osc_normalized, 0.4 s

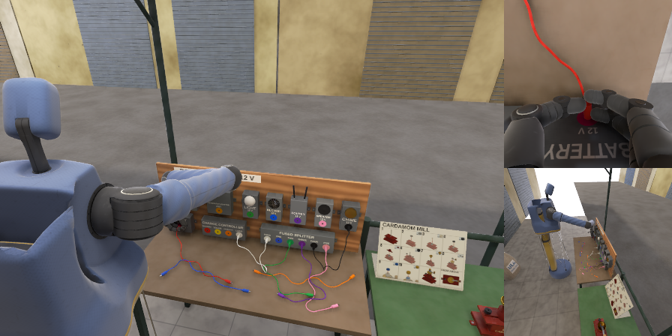R 796 -26 50, 13 -1 -99, 20 98 1, 1, tips 0 -15 159, 15 3 161, -15 15 160. Base. Camera -593 -644 1197, 88 11 -46, 11 -99 -1

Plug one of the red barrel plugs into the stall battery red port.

[0.004, -0.011, 0.006, 0.000, 0.000, 0.000, 0.94, 0.000, -0.113, 0.058, 0.000, 0.138, 0.042, 0.000, 0.090, 0.032, 0.000, 0.000, 0.000]
